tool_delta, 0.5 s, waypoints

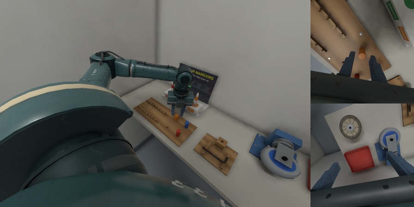R 501 212 56, 0 100 0, -62 0 78, 110. L 111 425 408, 0 100 0, 99 0 -10, 34. Base. Head 51 41. Camera 478, 0 66 75, 100 0 0

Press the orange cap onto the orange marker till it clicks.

R500500500 L501499521500500500500 B500500500
